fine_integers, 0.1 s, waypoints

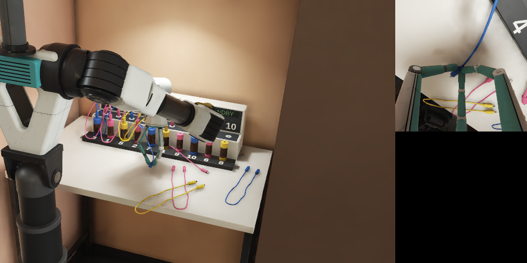R 489 -180 33, -26 -5 -96, 29 -96 -3, 5, tips 0 -15 197, 3 5 196, -5 4 197. Base. Camera -886 -645 864, 88 19 -43, 25 -97 8
48934,-17990,3252,30714,4692,-4167,509,0,-1472,19739,317,460,19569,-481,441,19746,0,0,0

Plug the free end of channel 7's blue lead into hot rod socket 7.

48938,-18004,3599,30676,4823,-4192,1216,0,380,19142,-1300,-734,18752,1690,-996,18588,-10,19,1
